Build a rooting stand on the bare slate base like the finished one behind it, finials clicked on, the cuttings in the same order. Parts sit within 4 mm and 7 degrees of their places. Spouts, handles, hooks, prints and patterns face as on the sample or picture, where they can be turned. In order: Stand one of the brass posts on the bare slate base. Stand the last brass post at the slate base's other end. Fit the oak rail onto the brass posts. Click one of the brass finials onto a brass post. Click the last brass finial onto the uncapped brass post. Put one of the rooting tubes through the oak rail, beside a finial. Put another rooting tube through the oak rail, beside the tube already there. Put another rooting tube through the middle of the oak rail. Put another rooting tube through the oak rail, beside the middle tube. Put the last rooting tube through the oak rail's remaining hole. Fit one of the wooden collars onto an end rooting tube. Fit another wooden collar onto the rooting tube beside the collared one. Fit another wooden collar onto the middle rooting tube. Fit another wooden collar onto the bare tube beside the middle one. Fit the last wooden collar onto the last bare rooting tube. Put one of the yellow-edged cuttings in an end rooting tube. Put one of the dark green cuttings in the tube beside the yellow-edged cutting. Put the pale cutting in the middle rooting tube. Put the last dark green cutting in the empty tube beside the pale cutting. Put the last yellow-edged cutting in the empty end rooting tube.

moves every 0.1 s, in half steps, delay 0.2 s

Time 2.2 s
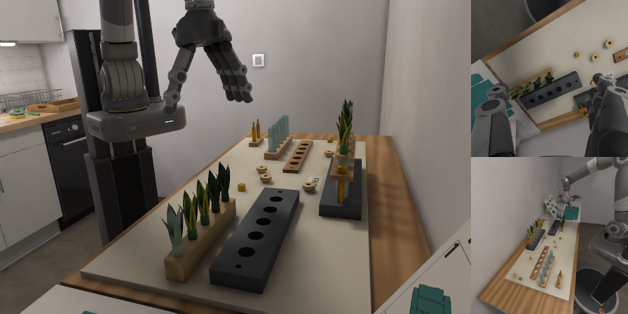C518 R483523430500600500577500564152t500408676i530590678m500590678r470590678e422423502

hold
Ri500503499r500503499
Ri500513494r500513494
Ri500520490r500520490
Ri500528482r500528482
Ri500522485r500522485
Ri500515489r500515489
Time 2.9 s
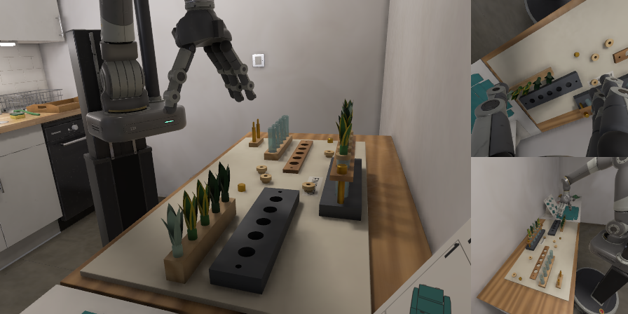C518 R483523430500600500577500564152t500408676i530609669m500590678r470609669e422423502

Ri500507494r500507494
hold
Rt500501500i500501499m500499500r500501499
R502492507t500509500m500491500
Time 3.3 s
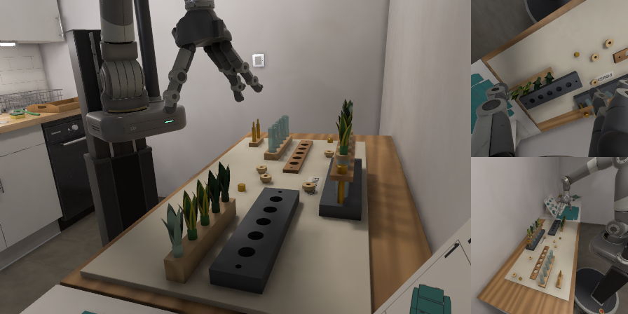C518 R483523430500600500577500564152t500407676i530622660m500590678r470622660e422423502

R510482517t500512500m500488500
R521482537500502500500t500511500m500489500
R532490558t500509499m500490499
R541500577500502500500t500508499m500489499
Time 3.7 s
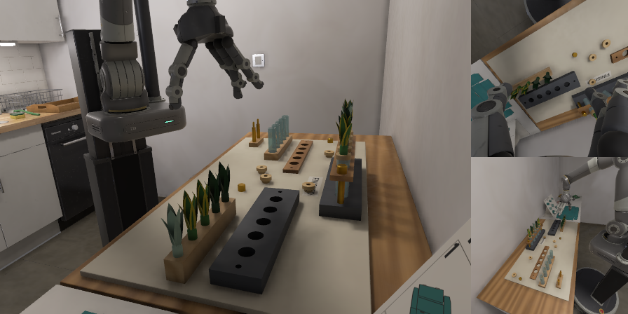C518 R485521434500600500578500563137t500418676i530622659m500578679r470622659e422422504

R546508589t500507499m500489499
R547514594500502500500t500507500m500488500
R547518595t500507500m500487500
R542520598502502501500t500508500m500487500
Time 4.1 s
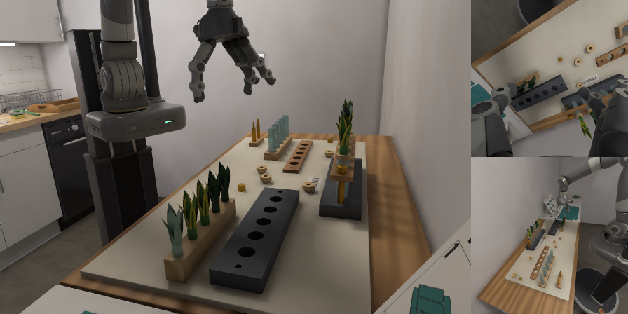C518 R494522451500600500578500562118t500426676i530623659m500567678r470623659e421421509

R540522598502504501500t500508500m500488500
R538522597t500509500m500488500
R536522597501502498500t500509500m500488500
R533522600501502498500t500510500m500488500
